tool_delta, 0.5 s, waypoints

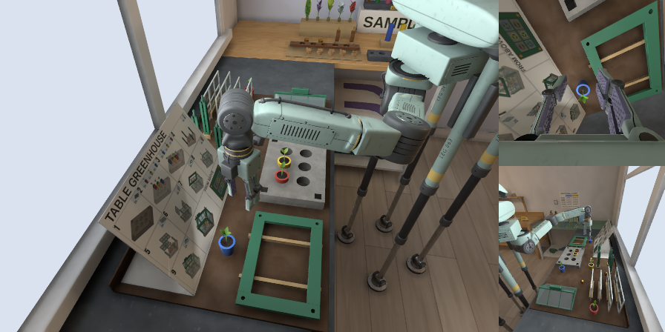R -32 586 511, 1 100 1, 80 0 -60, 51. Base. Camera 750, -2 69 72, 100 2 0

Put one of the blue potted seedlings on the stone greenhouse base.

R424503535500499508500 B500500500
